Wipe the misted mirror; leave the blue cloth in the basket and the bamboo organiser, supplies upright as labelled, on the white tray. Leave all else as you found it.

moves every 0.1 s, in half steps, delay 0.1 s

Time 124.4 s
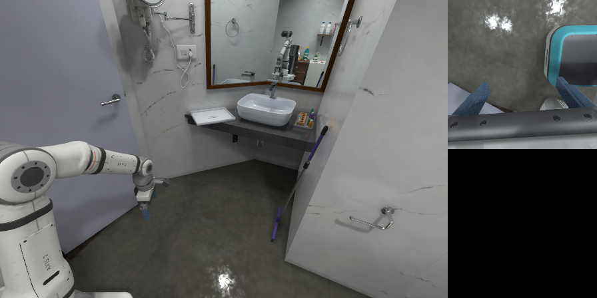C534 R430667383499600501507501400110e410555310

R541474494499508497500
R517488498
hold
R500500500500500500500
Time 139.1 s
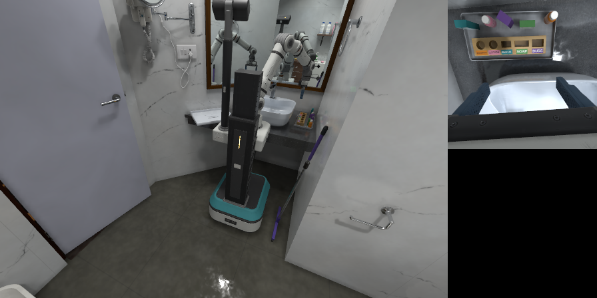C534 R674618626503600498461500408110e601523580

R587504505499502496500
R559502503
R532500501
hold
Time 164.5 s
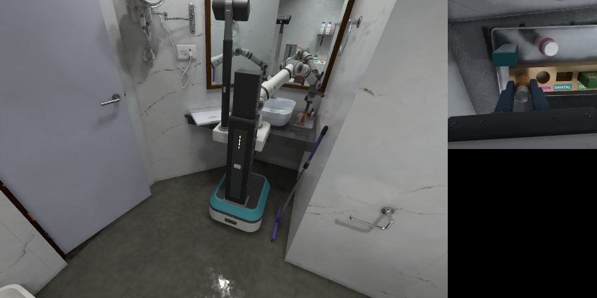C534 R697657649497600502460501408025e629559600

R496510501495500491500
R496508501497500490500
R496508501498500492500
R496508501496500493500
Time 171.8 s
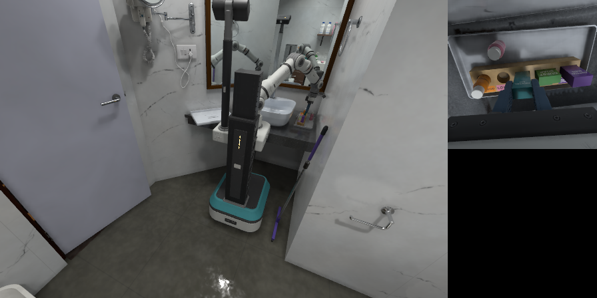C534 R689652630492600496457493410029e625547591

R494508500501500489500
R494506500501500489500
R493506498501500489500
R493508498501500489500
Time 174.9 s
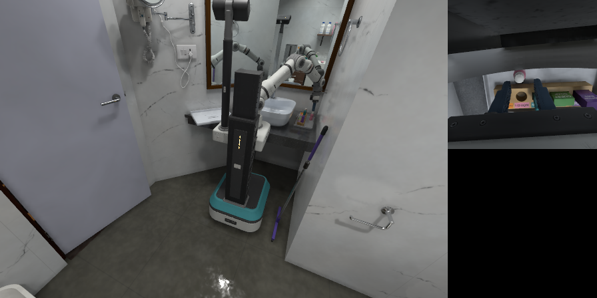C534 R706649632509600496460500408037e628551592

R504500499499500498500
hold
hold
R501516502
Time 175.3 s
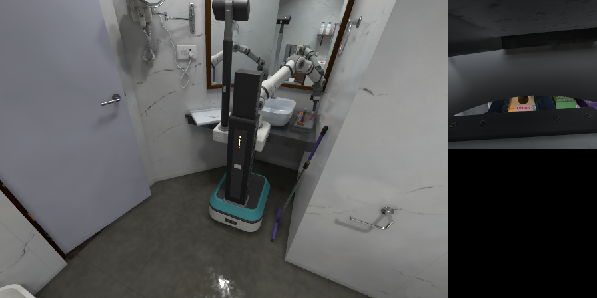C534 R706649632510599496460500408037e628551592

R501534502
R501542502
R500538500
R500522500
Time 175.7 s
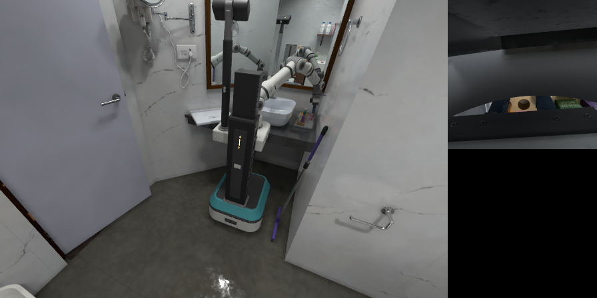C534 R706655633510599496460500408037e629554593

hold
hold
R499500498500500500474
hold
hold
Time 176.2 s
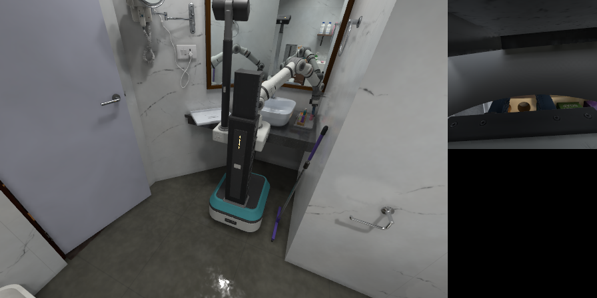C534 R706657633510599496460500408037e630555594

hold
hold
hold
R500496500
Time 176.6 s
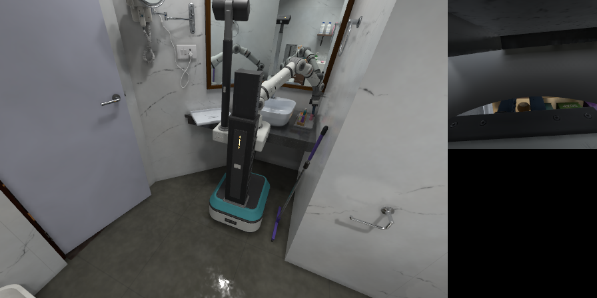C534 R706657632510599496460500408018e630555594

R500478500
R499456502
R491438505501500502500
R478434511502500506500
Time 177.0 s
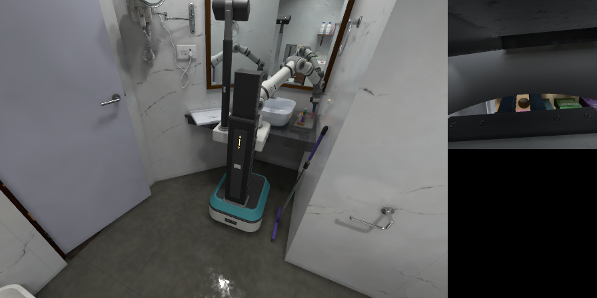C534 R706651633510599496460500408018e629553593

R451456523506500513500
R431486534510500518500
R443514526507500515500
R472526513503500510500
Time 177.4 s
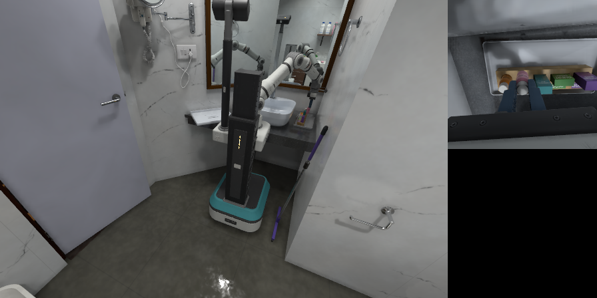C534 R694645638500600501460501408018e624547593

R490520503
R498508501
hold
hold
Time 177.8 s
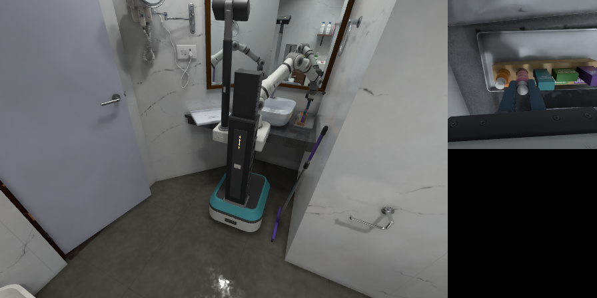C534 R693648639498600501460500408018e624548594

hold
R500502500
R500506500
R500510500
R500510500
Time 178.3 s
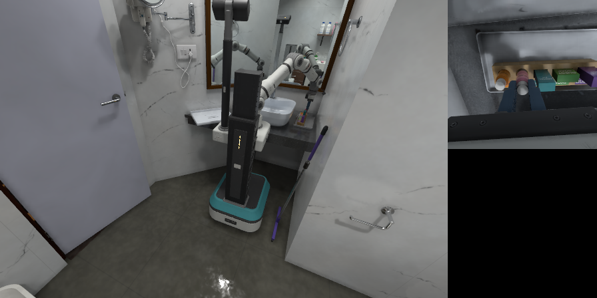C534 R693649639498600501460500408018e625549594

R502508499
R504504499
R502504499499500496500
R498506501498500492500
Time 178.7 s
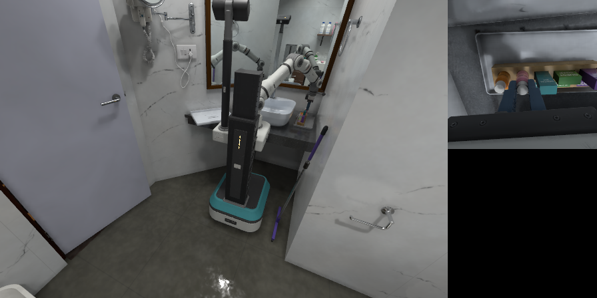C534 R694651639498600501460500408018e625549594

R494508502497500490500
R494508502498500492500
R494508502496500493500
R494508502496500493500
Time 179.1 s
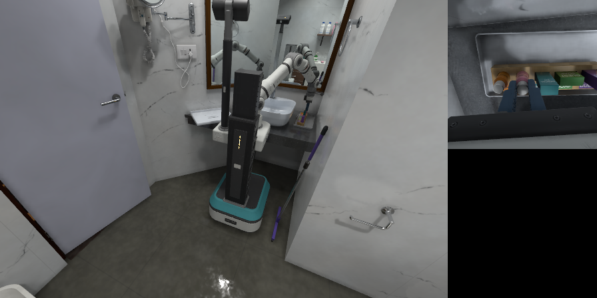C534 R693653639505600499460501408018e623548595

R496508501496500493500
R496508501498500492500
R496510501
R498510501499500498500
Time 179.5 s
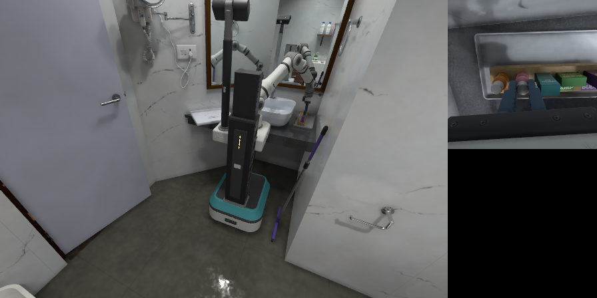C534 R692654639509600497460501408018e622547596

R500512500
R500510500
R500506500
R500500500
hold
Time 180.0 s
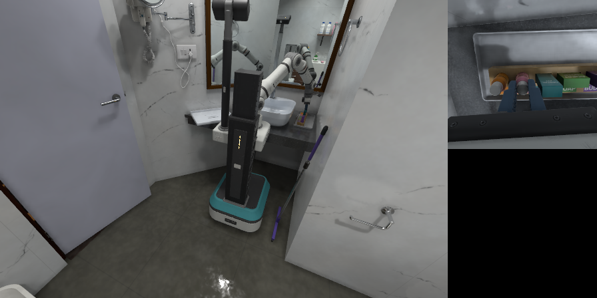C534 R692656639510599496460500408018e622548597

hold
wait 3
R499500498500500500510
R499500498500500500508
hold
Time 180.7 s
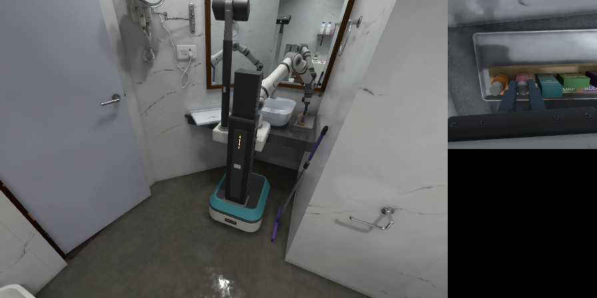C534 R692656639510599496460500408018e622548597

hold
hold
hold
R500488500
R500468500
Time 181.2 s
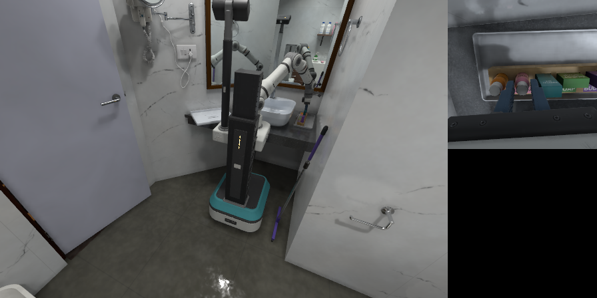C534 R692656639510599496460500408026e622548597

R500452500500496500540
R498450499498486501540
R496462495499476502540
R496480495499470502540
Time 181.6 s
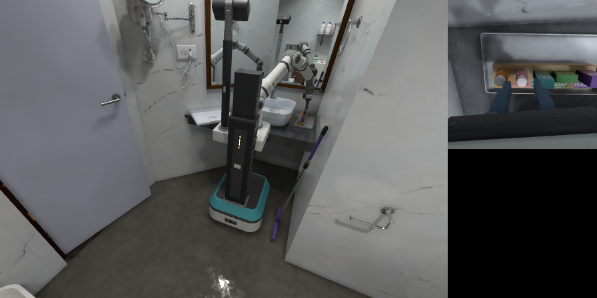C534 R691646639509599496469500405045e619543594

R496494493499466502533
R494502494499464502500
R493502492499464502500
R493502492499464502500
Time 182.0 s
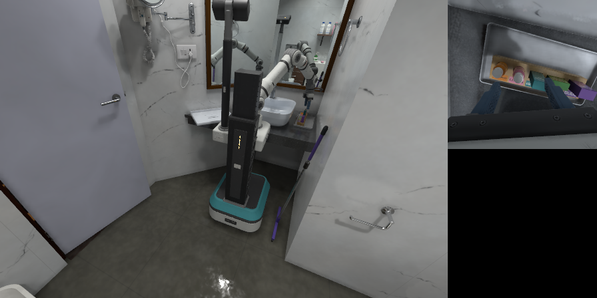C534 R690646637508600498494498400078e619542593

R494500494501462502500
R496500493501462504500
R495500491499464504500
R495502491499464502500
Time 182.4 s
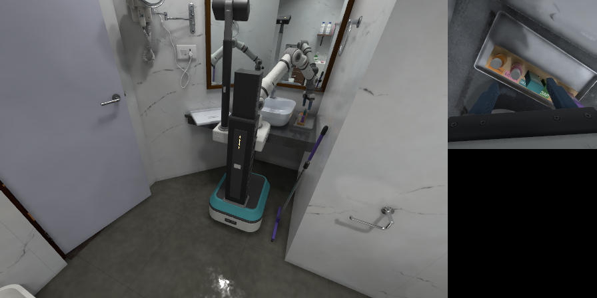C534 R689646636506600500521498402078e619541592

R493500492499464502500
R493500492499464502500
R493502492499464502500
R494502494499464502500
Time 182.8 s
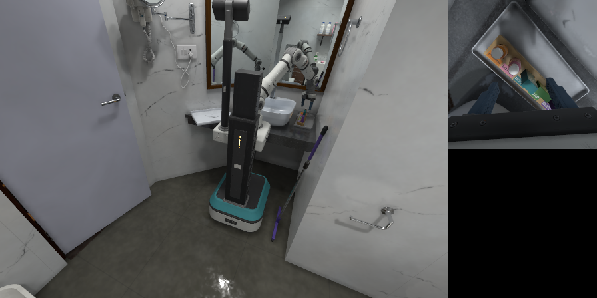C534 R688646634505600500544498410078e618540591

R494500494499464502500
R493500492499464502500
R495500491499464502500
R495500491499464504500
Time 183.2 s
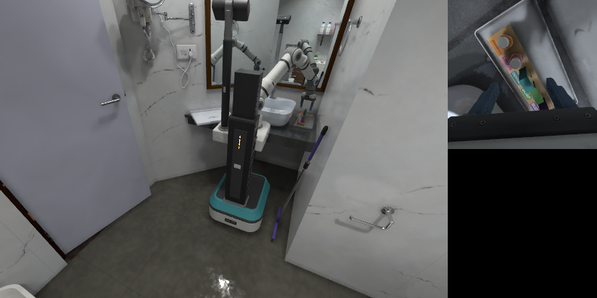C534 R687646633503600500568498427078e618539590

R493502492499464504500
R493502492499464502500
R494500494499466502500
R496500493501470502500
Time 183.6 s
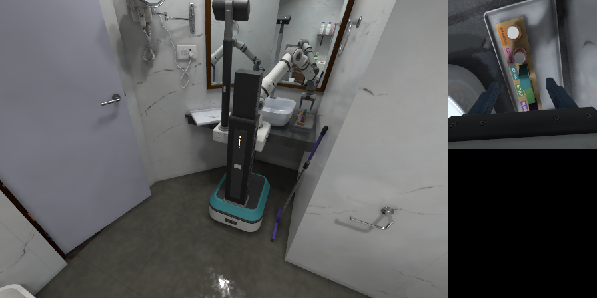C534 R685647631501600500585500448078e618539589

R498500494501480502500
R499500496500490500500
hold
hold
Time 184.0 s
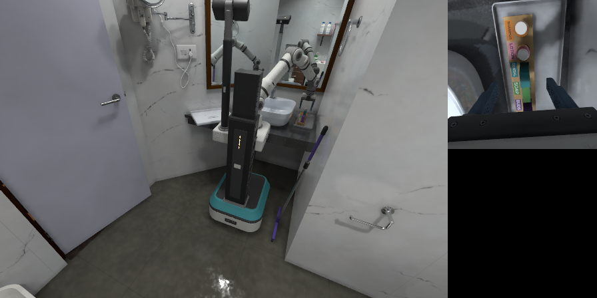C534 R685647630500600500590500456078e618539589

hold
R500516500
R500536500
R500552500
R500556500
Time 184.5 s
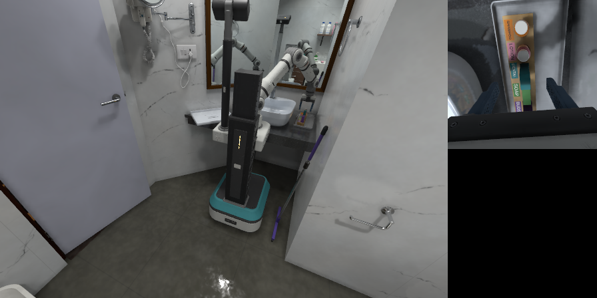C534 R685652630500600500590500456078e621542590

R500558500
R500558500
R498550501
R498540501
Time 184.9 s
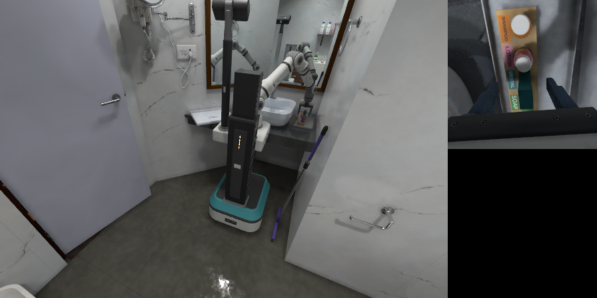C534 R685664630500600500590500456078e624548593

R500522500
hold
hold
R500498500500502500466
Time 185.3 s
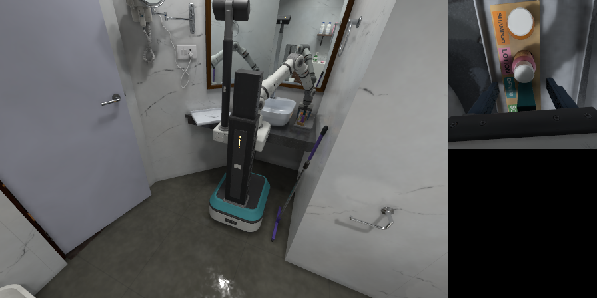C534 R685668631500600500590500456078e625549593

R500500500
R500500500500500500500
hold
hold
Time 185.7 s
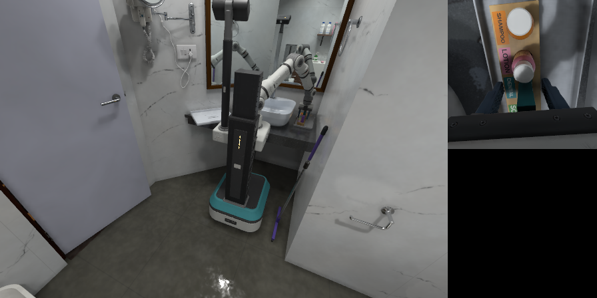C534 R685668631500600500590500456058e625549593

hold
hold
hold
R500478500
R499454498
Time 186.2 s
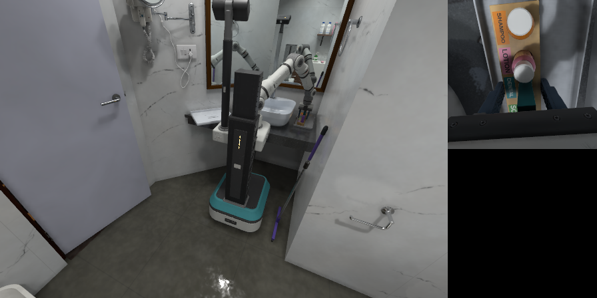C534 R685667631500600500590500456058e625549593

R498434492
R492430481
R481430458
R469432434
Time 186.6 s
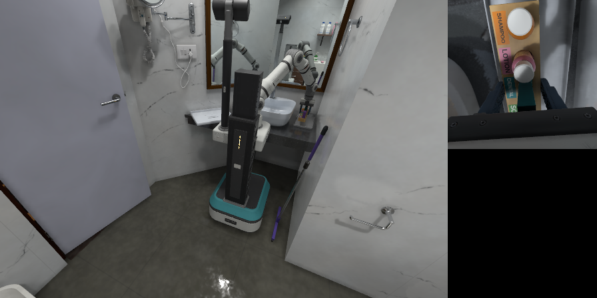C534 R683654626500600500590500455058e619539588

R462434417
R463436413
R462438411
R460438412
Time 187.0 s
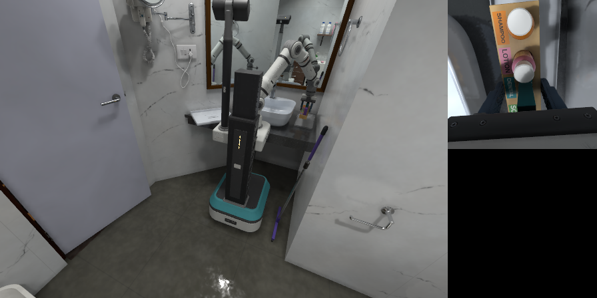C534 R677642611500600501590500456058e612529579

R457438413
R448440420498502501500
R427456445498508501500
R405472477498512501500
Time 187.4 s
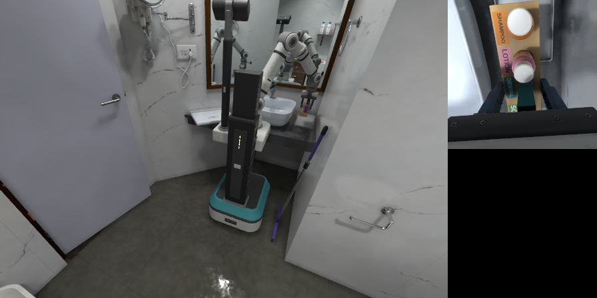C534 R664629593500600500588500453058e594516565

R392486502500516500500
R388492516501518502500
R387496520501518502500
R387498522501518502500
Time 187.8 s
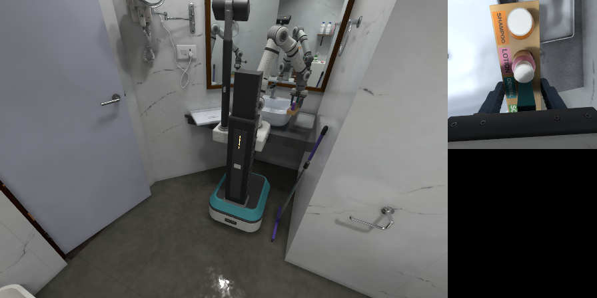C534 R641628594500600500582500443058e577510561

R386498524500518500500
R389498526500516500500
R390498530501516502500
R391498533501516502500
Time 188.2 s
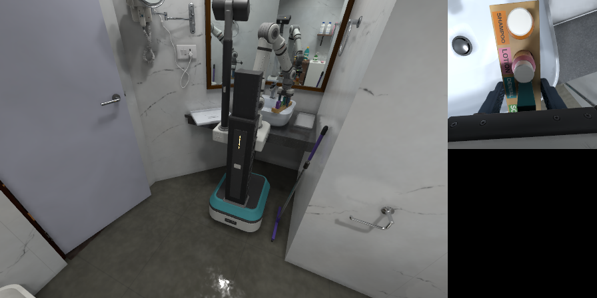C534 R618628600501600500574499433058e563508556

R390498538501516502500
R391498540501516502500
R394498543501514502500
R395496545501514502500
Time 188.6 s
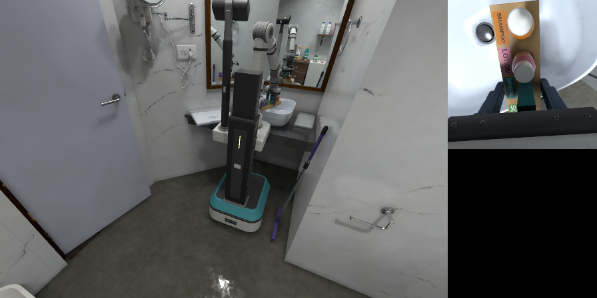C534 R595628608501600500566499425058e557507550

R395496547501514502500
R395498547501514502500
R395498547501514502500
R393498547501514502500
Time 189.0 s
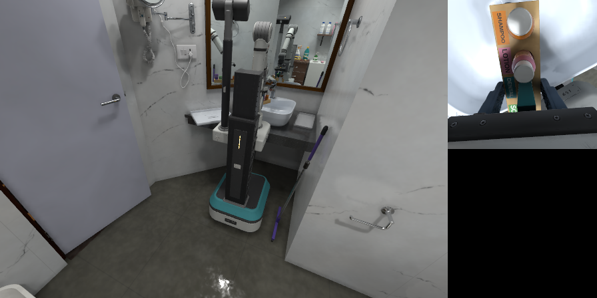C534 R573628617501600500558499418058e556507550

R393498545501512502500
R392498544501512502500
R391498540501510502500
R390498536501510502500
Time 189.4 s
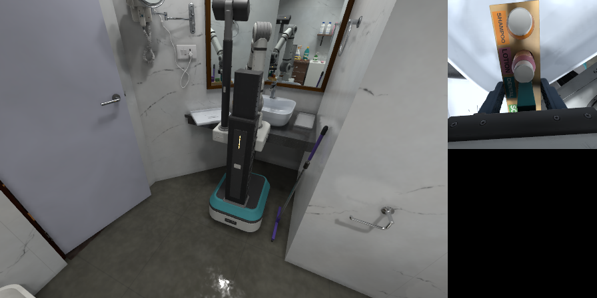C534 R550628626500600500550499414058e556508557

R389498534501510502500
R388498532500508500500
R387498533500508500500
R386498531501508502500
